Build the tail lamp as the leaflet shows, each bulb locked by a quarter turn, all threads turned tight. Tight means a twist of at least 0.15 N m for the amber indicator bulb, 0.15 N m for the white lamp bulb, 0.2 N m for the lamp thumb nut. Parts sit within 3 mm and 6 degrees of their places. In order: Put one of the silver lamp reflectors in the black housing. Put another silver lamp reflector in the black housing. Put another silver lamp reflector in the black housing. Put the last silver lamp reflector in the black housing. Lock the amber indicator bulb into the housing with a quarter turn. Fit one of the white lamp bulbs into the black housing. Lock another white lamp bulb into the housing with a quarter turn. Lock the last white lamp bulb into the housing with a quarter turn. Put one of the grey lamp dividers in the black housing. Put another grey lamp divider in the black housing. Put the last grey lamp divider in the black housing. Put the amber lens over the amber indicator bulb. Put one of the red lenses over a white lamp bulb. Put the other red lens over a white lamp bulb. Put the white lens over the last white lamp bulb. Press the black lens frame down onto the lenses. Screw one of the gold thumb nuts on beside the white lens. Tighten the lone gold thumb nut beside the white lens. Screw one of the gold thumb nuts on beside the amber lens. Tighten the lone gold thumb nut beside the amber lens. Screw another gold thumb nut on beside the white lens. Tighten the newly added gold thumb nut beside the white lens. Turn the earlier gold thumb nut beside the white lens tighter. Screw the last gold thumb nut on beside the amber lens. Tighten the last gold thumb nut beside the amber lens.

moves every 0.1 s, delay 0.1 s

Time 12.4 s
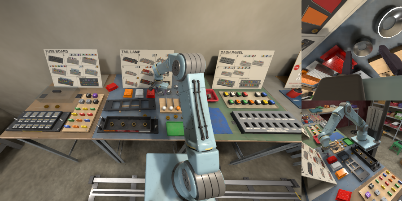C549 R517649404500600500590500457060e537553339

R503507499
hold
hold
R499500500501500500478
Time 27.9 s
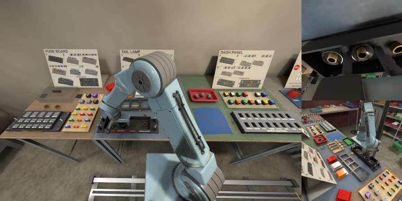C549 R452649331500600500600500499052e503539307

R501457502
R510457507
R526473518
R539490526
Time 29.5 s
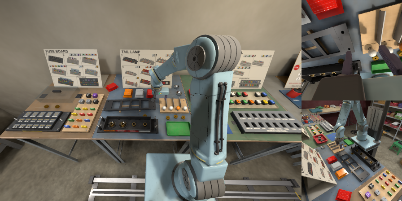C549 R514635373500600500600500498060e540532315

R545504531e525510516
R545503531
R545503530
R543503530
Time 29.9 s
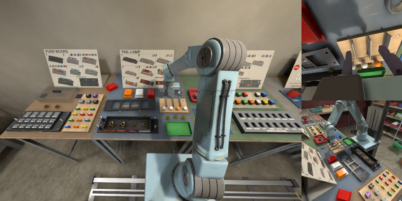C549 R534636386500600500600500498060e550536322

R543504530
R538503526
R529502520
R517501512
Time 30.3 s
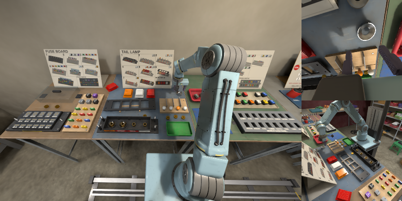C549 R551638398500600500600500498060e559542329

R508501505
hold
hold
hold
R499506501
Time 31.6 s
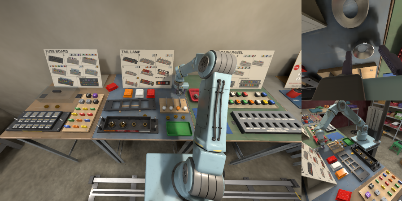C549 R555651402500600500600500498060e562551337

R501501500
hold
R500500500500500501478
hold
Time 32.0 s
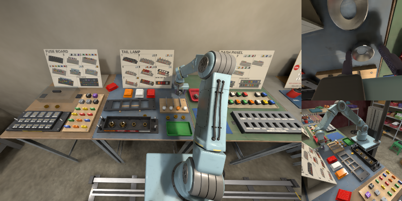C549 R556652402500600500600500498060e562552337

R500500500500500500500
hold
hold
hold
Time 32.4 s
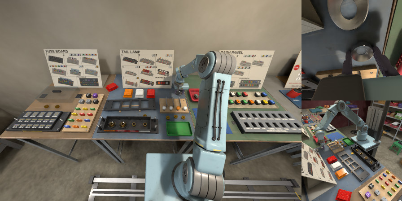C549 R555652402500600500600500498045e562552337

R500498500
R500491500500500500490
R500480500
R500466500
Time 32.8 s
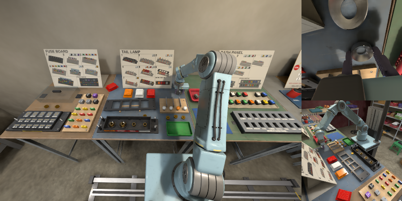C549 R555651402500600500600500498045e562551336

R498456499
R490458492
R480469484
R469483476
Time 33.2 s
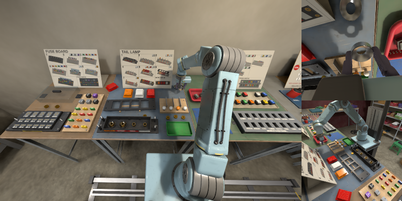C549 R554634401500600500600500498045e560543329

R463495471
R460500468
R460500468
R461500468
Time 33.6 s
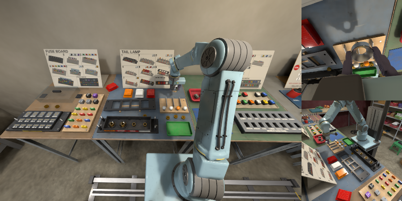C549 R539630389500600500600500498045e553535321

R460500468
R460500468
R460500468e486492486
R460500468
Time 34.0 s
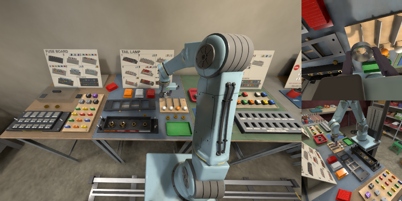C549 R521630375500600500600500498045e545530313

R461500468
R460499468
R460500468
R460500468
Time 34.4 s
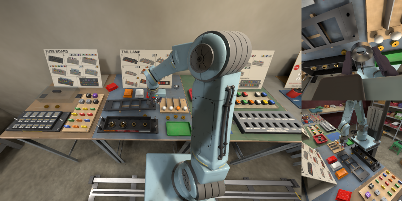C549 R503630361500600500600500498045e538528307

R460500468
R460500468
R461500469
R461501469
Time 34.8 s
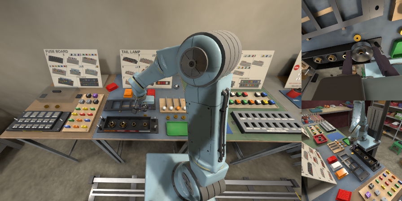C549 R486630347500600500600500498045e530526303

R464504472
R475510481
R487515490
R496511497
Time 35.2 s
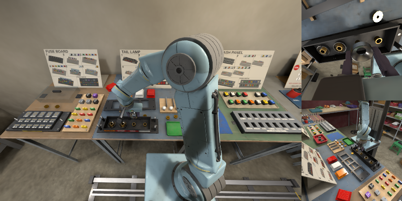C549 R471632335500600500600500498045e522528301

R500504499500500499500
R501500500
hold
hold
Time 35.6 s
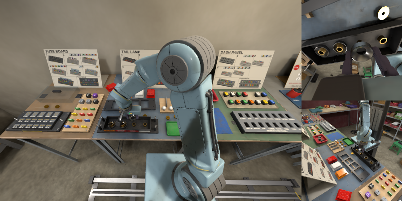C549 R470635334500600500600500498045e520529302

hold
R501505495
R501512490
R501518490
R500520493
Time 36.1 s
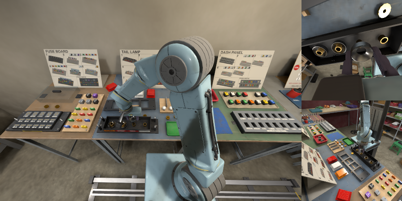C549 R470637332500600500600500498045e519529302

R500520496
R500517499
R500514500
R501512500
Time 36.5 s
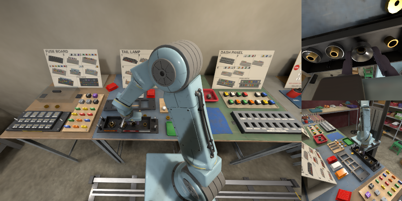C549 R470646331500600500600500498045e515532305

R500510500
R500508500
R500505500
R500502500
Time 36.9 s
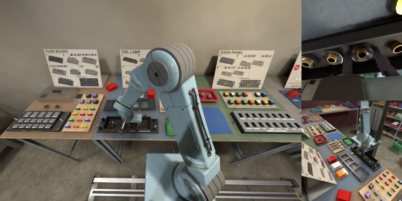C549 R470650331500600500600500498045e513534307

hold
hold
R500501500500500500510
R500501500500500500507
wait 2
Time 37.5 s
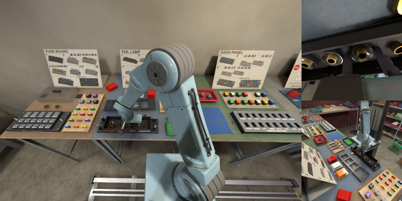C549 R470651330500600500600500498052e513534307

R499495500
R498485500
R499471500
R500458501
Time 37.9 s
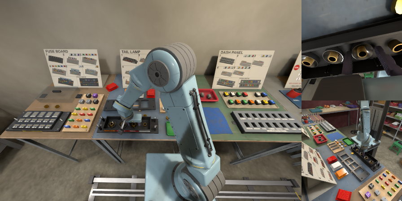C549 R470648330500600500600500498052e514533306

R508459508500498500500
R521472521500495500500
R532488532499493500500
R536498537499492500500e523501515
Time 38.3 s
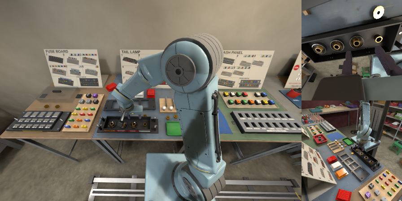C549 R474632335500600501600500502052e524527300

R537503538500492500508
R538504538500492500500
R537504537500492500500
R537503538500492500500
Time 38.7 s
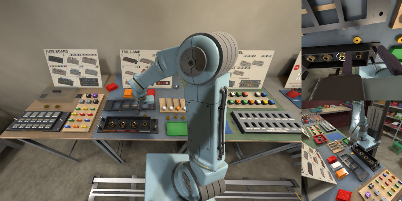C549 R490632351500600500599500514060e533528306

R537504537500492500500
R537503538501492500500
R538503538501492500500
R538503538500492500500
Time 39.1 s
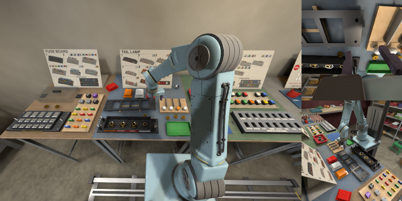C549 R507634367500600500597500526060e541531314

R537504537500492500500
R537504538500491500500
R537503538500491500500
R537503537500492500500
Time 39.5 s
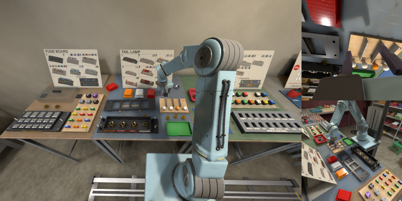C549 R523635384500600500592500539060e550537323

R537503537501492500500
R538504538501492500500
R537504537500492500500
R537504537500492500500
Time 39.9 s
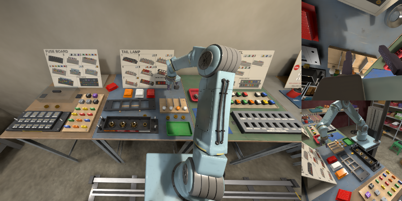C549 R540636400500600500587500550060e558545332

R531503532501493501500
R523502524501495500500
R514501515500497500500
R505501506
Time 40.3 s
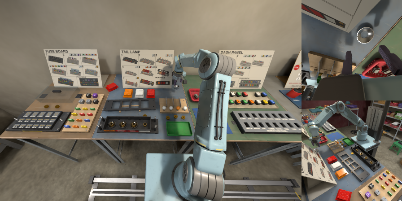C549 R554638414500600500581500559060e564555339

R501500501
hold
hold
R499506502
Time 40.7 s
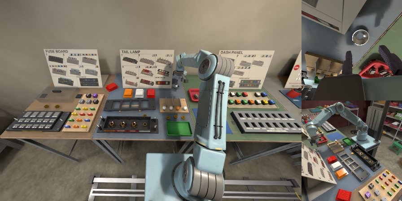C549 R555638415500600500580500560060e565557340

R497514503
R496521505
R497523505e502514509
R499521503e504512507
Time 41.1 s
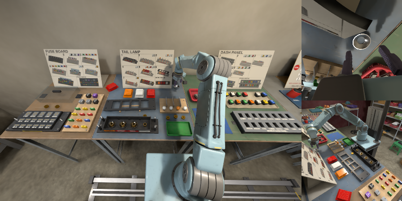C549 R554643417500600500580500560060e565560343

R501518501
R501513501
R502510502
hold
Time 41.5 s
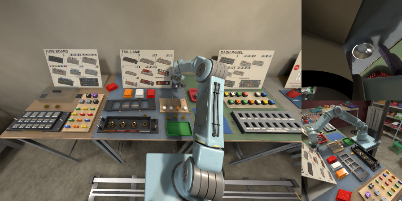C549 R554651418500600500580500560060e566564345

hold
R500500500501500500478
hold
R500500500500500500500
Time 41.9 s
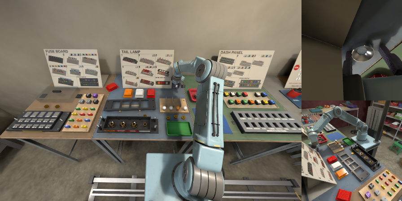C549 R555652418500600500580500560060e566565346

hold
hold
hold
R500498500
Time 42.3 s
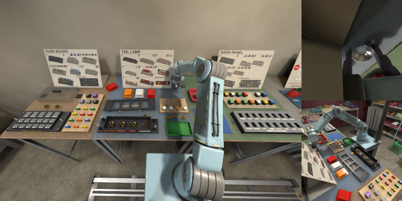C549 R554652418500600500580500560047e566565346

R500490500
R500479500
R500464500
R498455498
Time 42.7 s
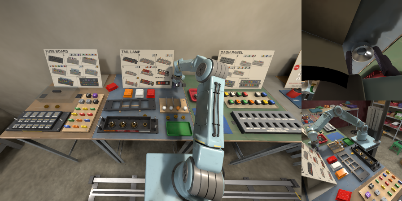C549 R555648418500600500580500560047e566563344

R491458488500499500500
R483470477500498500500
R476485467499497500500
R471495460499496500500
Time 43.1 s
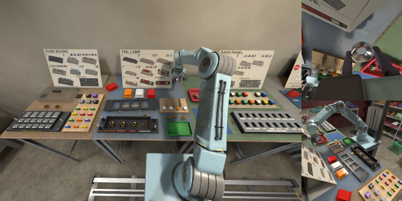C549 R551631413500600501580500561047e563552337

R468499457500496500500
R468500457500496500500
R469500458499496500500
R469500458499496500500
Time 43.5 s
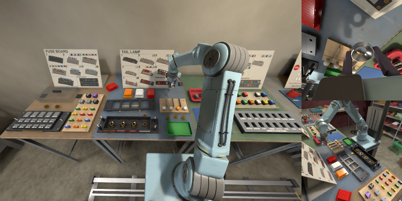C549 R537630395500600500576500565047e559540326

R469500458500496500500
R469500458500496500500e489484479
R468500457500496500500e489486479
R470500458500496500500
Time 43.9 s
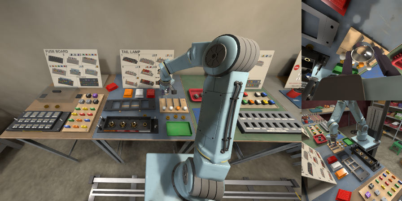C549 R523630377500600500572500570047e553532316

R469500458500496500500
R469499458499496500500
R469499459499496500500
R469500458500496500500
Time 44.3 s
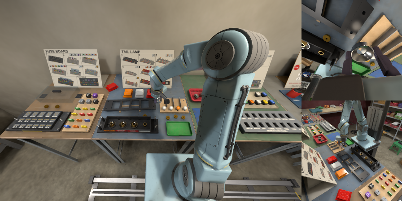C549 R510630358500600500567500574047e547527307

R469500457500496500500
R469500458500496500500
R469501459500496500500
R472504461499496500500
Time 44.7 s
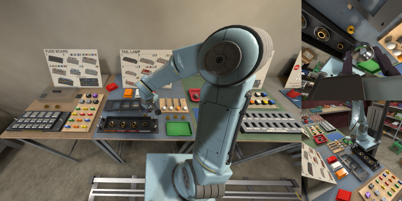C549 R496630340500600501563500578047e540523299

R480510473
R490515487500499500500
R497512496
hold
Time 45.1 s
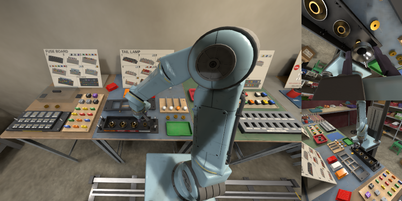C549 R487634328500600500560500580047e535524298

hold
hold
R504505497
R507511495
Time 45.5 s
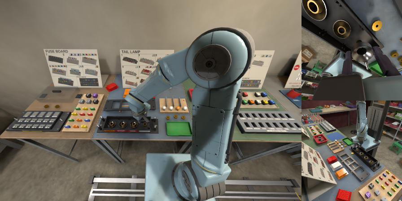C549 R487635328500600500560500580047e534524299

R507518495
R505521496
R503520498
R501517500
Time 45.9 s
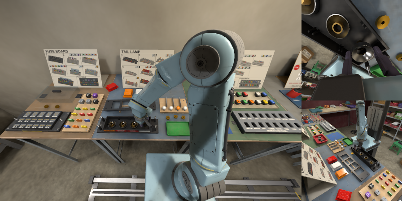C549 R489643326500600500560500580047e533526302

R500513500
R500511500
R500510500
R500509500
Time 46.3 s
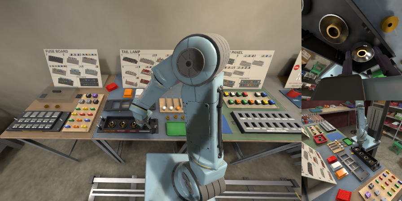C549 R490649326500600500560500580047e529528306

R500505500
hold
R500501500
hold
R500501500500500500510
R500501500500500500505
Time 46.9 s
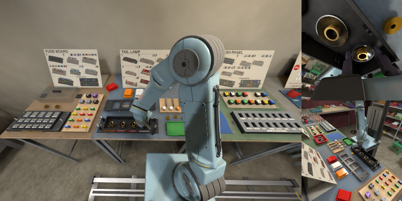C549 R489650326500600500560500580047e528529307

hold
hold
R500499500
R500491499
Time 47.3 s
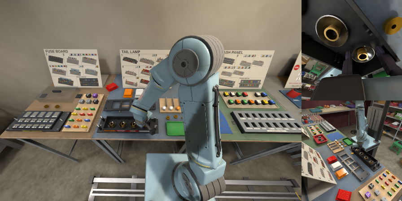C549 R490651325500600500559500580052e527529307

R499480499
R499466499
R502458501
R515463507500501500500
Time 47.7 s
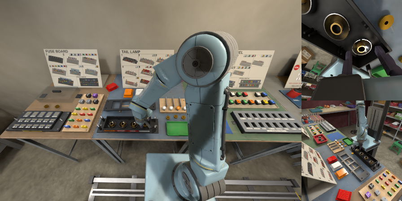C549 R489642325500600500560500580052e532526301

R529474515499502500482
R539487520499503500500
R543496522500504500500
R545499523500504500500
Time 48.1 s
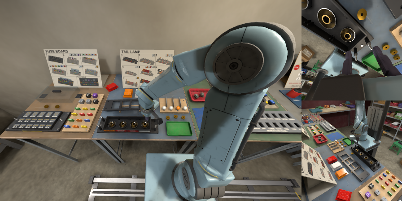C549 R500630331500600500562500579042e542521291

R545499524500504500500
R545499524500504500500e519501504
R545499523500504500500
R546499523500504500500
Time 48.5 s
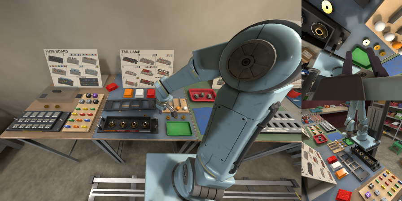C549 R520630341500600500567500575034e549520291

R545500523500504499500
R544501524500504499500
R541503522500503500500
R528510514500502500500
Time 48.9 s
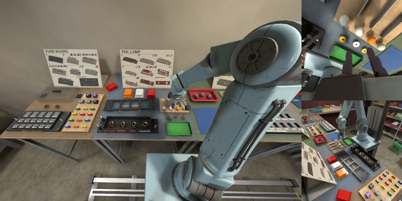C549 R540629351500600500571500570034e557522295

R513514507
R504511502
hold
hold
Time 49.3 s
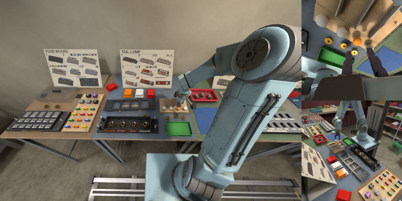C549 R548634355500600500572500569034e561524300

hold
R498508502
R497517504
R497521504500501500500
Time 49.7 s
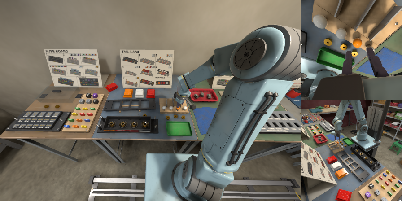C549 R548637356500600500572500569034e561525301

R498520502
R500517502
R502512503
R502506501
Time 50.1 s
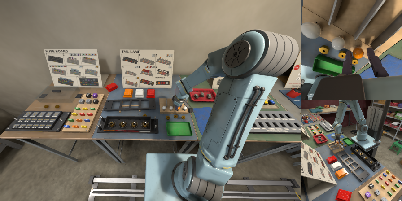C549 R547645357500600500573500569034e562528308

hold
hold
R500500500500500500480
hold
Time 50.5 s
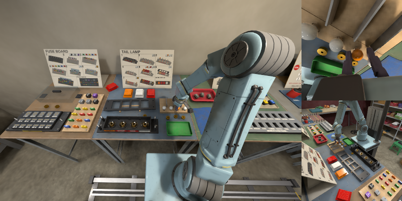C549 R548646357500600500573500569034e562529310

hold
hold
hold
hold
